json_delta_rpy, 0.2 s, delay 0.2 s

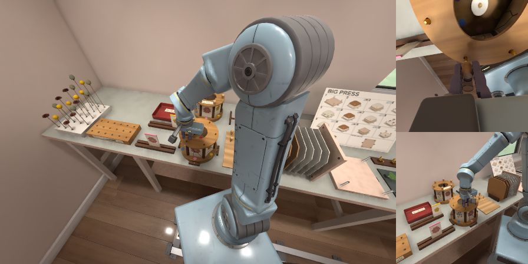R 409 96 977, 3 5 -100, -50 -86 -6, 17. Base. Head -18 49. Camera 14 161 1457, 63 -20 -75, -31 -95 0

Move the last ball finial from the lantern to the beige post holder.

{"arm": {"position": {"x": -4.3, "y": -43.7, "z": 1.6}, "rotation": {"roll": -0.2, "pitch": 0.0, "yaw": 0.0}, "grip": 0.13}}
